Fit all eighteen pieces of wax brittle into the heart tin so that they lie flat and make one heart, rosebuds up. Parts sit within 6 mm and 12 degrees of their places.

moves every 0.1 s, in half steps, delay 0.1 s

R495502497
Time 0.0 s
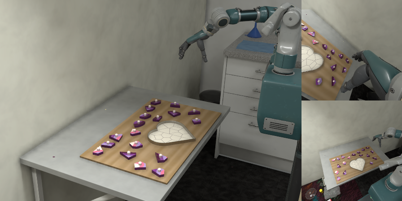C525 R557640677500600500406500535096t515488623i521606624m504606625r487607622l472604602e656591688

B499505497
R496500501 B497518490
B495535480
B495547472
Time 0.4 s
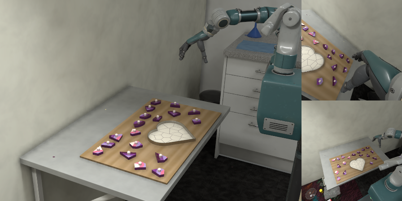C525 R558641674500600499407500537096t515488623i521606624m504606625r487607622l472604602e657591681

B496550469
B497542474
B498525486
hold
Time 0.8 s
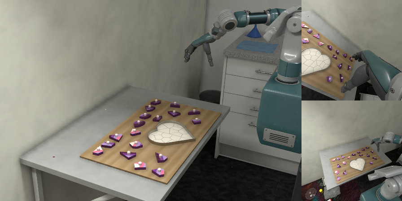C525 R562637657499600502410498543096t515488623i521606624m504606625r487607622l472604602e660590666

hold
hold
hold
hold
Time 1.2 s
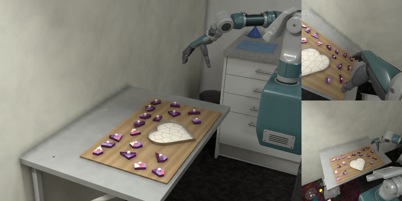C525 R560640663500600500410500543096t515488623i521606624m504606625r487607622l472604602e659593666

hold
hold
hold
hold
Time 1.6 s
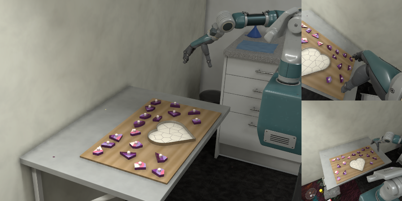C525 R561640662500600500410500543096t515488623i521606624m504606625r487607622l472604602e659593666

hold
R494502498
Rr500498500
R494502500i501500500m501500500r500475500l501490505
Ri502500500m502500500r501445484l504460505
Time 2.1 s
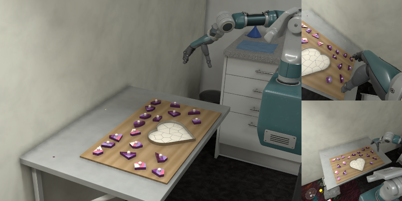C525 R560640662500600500410500543096t515488623i521606624m504606625r487606622l472604602e659593665

Ri502500500r502441459l507438483
Rr502462446l506448457
Rr502488462l503476456
R494500500l500498475
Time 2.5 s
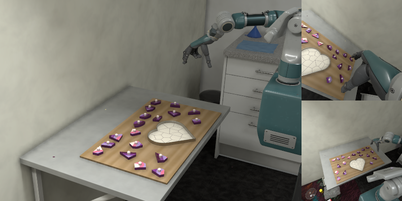C525 R560640662500600500410500543096t515488623i523606624m506606625r490540575l479538577e659593665

Rl500501491
Rr500500499l500501497
R498500506
R503502519499504502500l500500499
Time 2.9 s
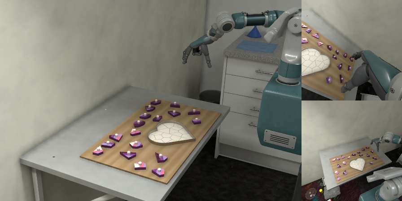C525 R560640662500600500410500543096t515488623i523606624m506606625r490540567l478539561e659592665

R509504538499510504500
R516508554499514504500
R522514566498518506500
R524524573497520505500
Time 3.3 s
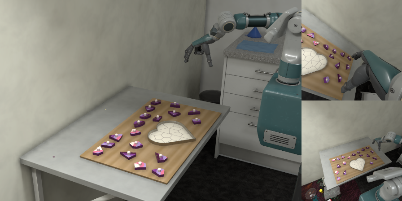C525 R564641670497600500413497549096t515488623i523606624m506606625r490540567l478539560e664600668

R523536577497520505500
R515560575494520500500
R505580566490518497500
R489584555490516497500
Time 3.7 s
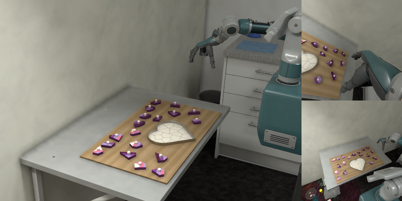C525 R569650685493600497421496561096t515488623i523606624m506606625r490540567l478539560e670614672

R498638560496514484500e506674533
R470642519486508482500e470720535
R416566490489500501500e430672529
R382490483503496511500e438530514
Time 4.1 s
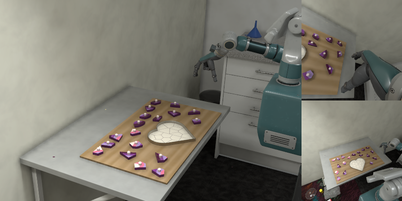C525 R574673693499600490426506567096t515488623i523606624m506606625r490540567l478539560e666649677

R419524478506496500500e472506505
R428552468506494493500e468512502
R426536468508492494500e462510502
R426524466508492494500e460506502
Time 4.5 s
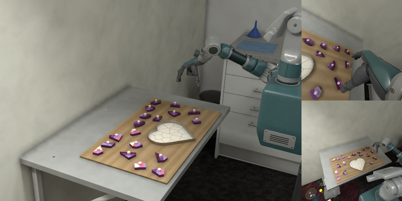C525 R551675686497600493423502563096t515488623i523606624m506606625r490540567l478539560e641662680

R435512466507492496500e471502500
R447506467509494498500e481496501
R461502475506494500500e495490503
R475502485504496499500
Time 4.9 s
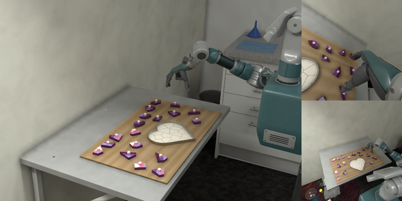C525 R541677680500600498420501560096t515488623i523606624m506606625r490540567l478539560e631664679

hold
hold
hold
hold
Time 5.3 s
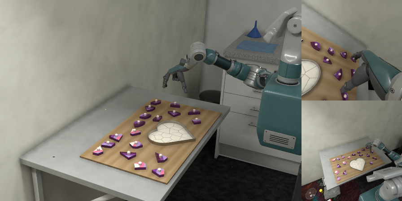C525 R538677678500600500419500558096t515488623i523606624m506606625r490540567l478539560e628664679

hold
R491502502
R491504502
hold
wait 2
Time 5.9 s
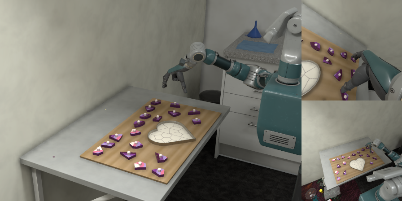C525 R538677678500600500419500558096t515488623i523606624m506606625r490540567l478539560e628664679

Rt500504501i500492501m500496500
Rt500510501i500487501m500490500
Rt500511501i501486501m500488500
Rt500513500i501488500m500488500
Rt500512500i500489500m500488500
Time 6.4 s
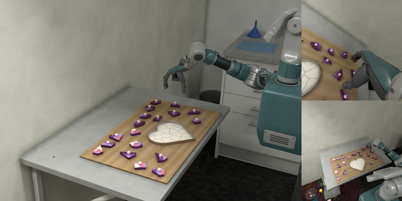C525 R538677678500600500419500558077t515500624i524589626m506594625r490540567l478539560e628664679

Rt500512500i500489500m500488500
Rt500513500i500489500m500488500
Rt500512500i500488500m500488500
Rt500510500i500488500m500488500
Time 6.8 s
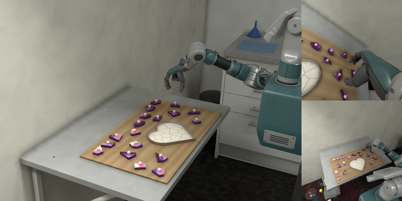C525 R538677678500600500419500558046t515516624i524575626m506579625r490540567l478539560e628664679

Rt500509500i500489500m500488500
Rt500509500i500494500m500490500
Rt500508500i500496500m500495500
Rt500503500m501497500
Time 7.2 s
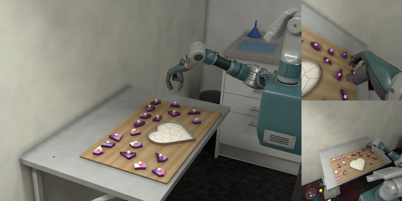C525 R538677678500600500419500558024t515526624i524565626m506566625r490540567l478539560e628664679

hold
Rt500507498i499496498m500495498r500500498l501500498
R496504501t500502500i500500499m500499500r500500499l501500499
R496508501i500501500
R495512503r500500501
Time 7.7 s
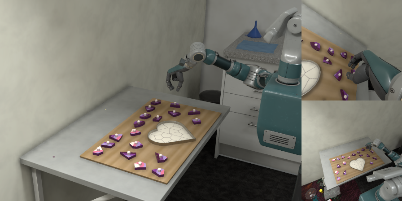C525 R538678678500600500419500558017t515531624i523562624m506563625r490540565l479539559e628664679

R497514503m500501500
R497516503
R497520503
R497524503500502500500
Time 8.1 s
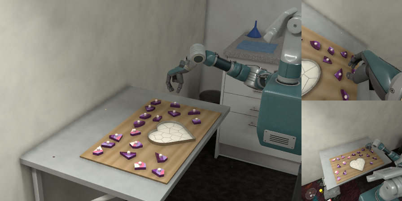C525 R538680679500600500419500558020t515529624i524564625m506564625r490540566l479539559e629665679

R497526503
R497528503
R497532503
R497534503
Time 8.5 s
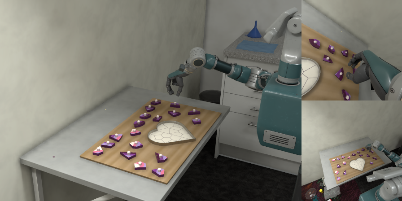C525 R538684679500600500419500559020t515529624i524564625m506564625r490540566l479539559e630666678

R497534503
R497534505
R497534505
R499532504500502500500
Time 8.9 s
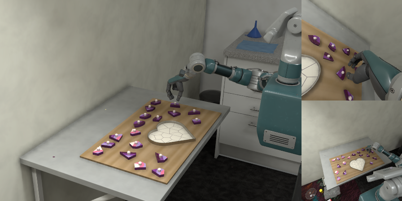C525 R538692680500600500419500559020t515529624i524564625m506564625r490540566l479539559e633669678

R499532504
R497530503
R497528503
R495524503
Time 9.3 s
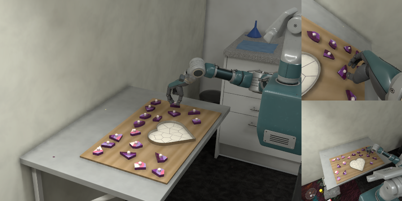C525 R539698680500600500419500559020t515529624i524564625m506564625r490540566l479539559e634671677

R495520503
R496518501
R496514501
R496510501
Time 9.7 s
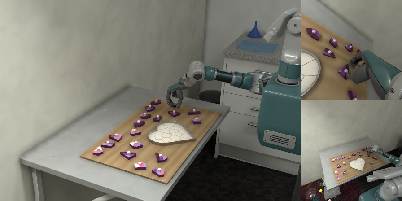C525 R539701681500600500420500559020t515529624i524564625m506564625r490540566l479539559e635672677

hold
R498506501
hold
hold
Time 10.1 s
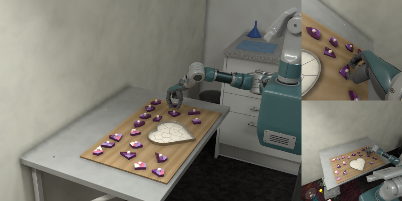C525 R539702681500600500419500559020t515529624i524564625m506564625r490540566l479539559e635672677

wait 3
R496506501502502501500
R494510500
R494514498
R496514501
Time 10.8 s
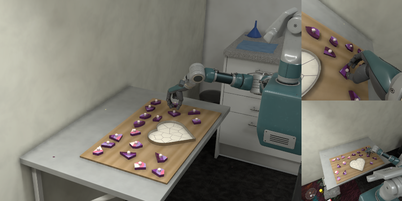C525 R539703681500600501420499560020t515529624i524564625m506564625r490540566l479539559e635672676

R498516501
R498516501
R496514501
R496512501
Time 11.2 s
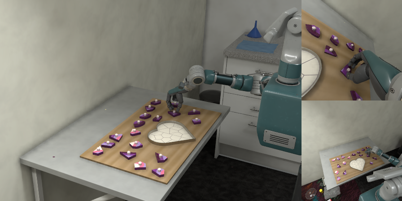C525 R539706680500600501420499560020t515529624i524564625m506564625r490540566l479539559e636673676

R496512501
R496512501
R495510503
R496508501
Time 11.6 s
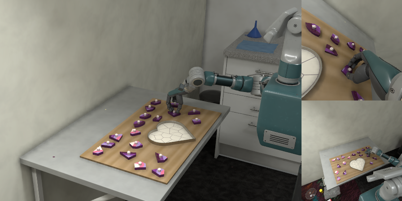C525 R539707680500600501420499560020t515529624i524564625m506564625r490540566l479539559e636674676

R496508501
R496510501
R496502499
R496502501
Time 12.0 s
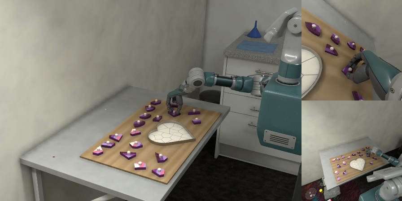C525 R539708681500600501420499560020t515529624i524564625m506564625r490540566l479539559e636674676

hold
hold
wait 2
R497504503500502500500t500503500i500498500m500497500
Rt500505500i500496500m500495500
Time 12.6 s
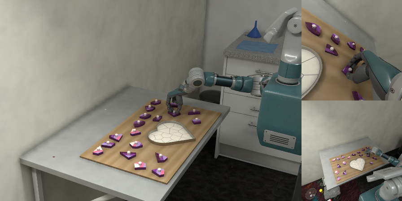C525 R539708680500600501420499560020t515529624i524564625m506564625r490540566l479539559e636674676

R497506503t500505500i500495500
R497508503t500505500i500495500m500495500
Rt500505500i500495500m500495500
Rt500505500i500495500m500495500
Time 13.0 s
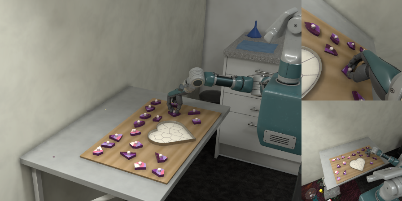C525 R539708681500600501420499560009t515534625i524559625m507559625r490540566l479539559e636674676

Rt500501499i500499499m500499499
Rt500506498i499498499m500498498r500500499l500500499
Rt500510496i499496498m499496497r500500497l500500497
Rt500509497
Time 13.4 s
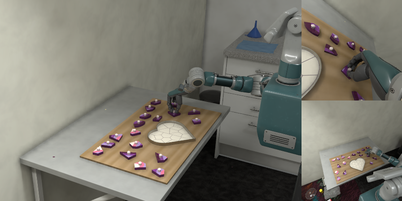C525 R539708681500600501420499560007t515536624i524558625m507557625r490540566l479539559e636674676

Rr500500497
Rr500500497l501501498
Rm500497499l501501498
R496504501r500500497l501501498
R496496501r500500497l500500498
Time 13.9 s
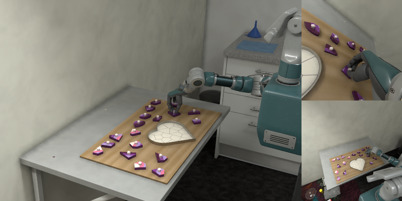C525 R539708681500600501420499561006t515536624i524557625m506557625r491540561l479540555e636674676

R496486501
R494470498500496500500r500501497l500500498
R493462494500490500500
R488464482500478500500
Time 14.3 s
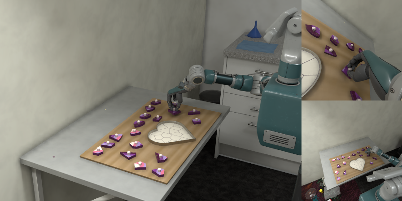C525 R539702680500600501418499558006t515536624i524557625m506557625r491541557l479540552e635672677

R481474470500464500500r499501499l500501499
R474486458500446500500
R470496449500432500500
R468502442500426500500r500502499l500501499
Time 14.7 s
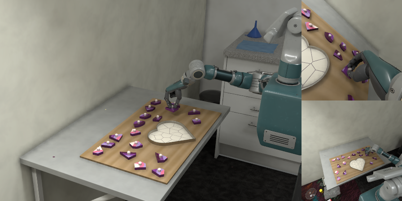C525 R535699673500600501405500533006t515536624i524557625m506557625r490542556l479541551e634671677

R467502439500424500500
R469502440498424499500
R469502440498424499500
R468502442499426502500
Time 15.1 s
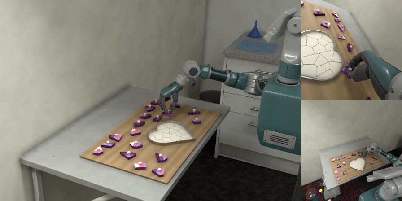C525 R529699659501600501404501473006t515536624i524557625m506557625r490543556l478542550e625672676

R468504444499426502500
R472508449500434500500
R474510458500446500500
R483520473500464500500
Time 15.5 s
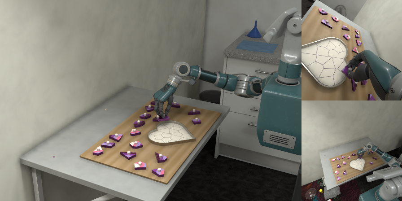C525 R525699649500600501423501436006t515536624i524557625m506557625r490543556l478542550e616674673

R487528486500480500500
R493524494500492500500
hold
R496504501
